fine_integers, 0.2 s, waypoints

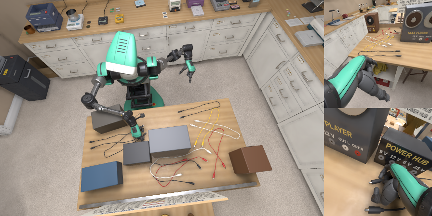R 639 75 -4, -2 31 -95, 100 2 -1, 17, tips 17 24 106, 17 69 108, 6 44 74, -10 40 66, -22 39 60. L 250 456 146, 27 -40 -88, -82 -57 1, 71, tips 15 12 123, 15 -104 124, 6 -44 74, -10 -40 67, -21 -39 60. Base. Camera 953 245 1110, -43 0 -90, 10 99 -5
63921,7542,-384,-20273,-20597,-3084,1728,1681,2404,10623,1698,6907,10757,631,4357,7408,-1000,4038,6635,-2155,3912,6006,25043,45618,14644,25168,-13086,6346,7148,1529,1248,12275,1497,-10413,12421,602,-4388,7447,-1013,-3974,6657,-2124,-3889,5961,0,0,0

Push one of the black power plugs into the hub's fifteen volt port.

63943,7542,-463,-20272,-20588,-3071,1018,1780,2904,10623,1790,6448,10775,628,4361,7470,-968,3979,6638,-2130,3912,6008,25002,45566,14620,25169,-13086,6344,7182,1518,1265,12336,1483,-10593,12396,648,-4326,7513,-1021,-3988,6648,-2040,-3907,5966,22,17,0
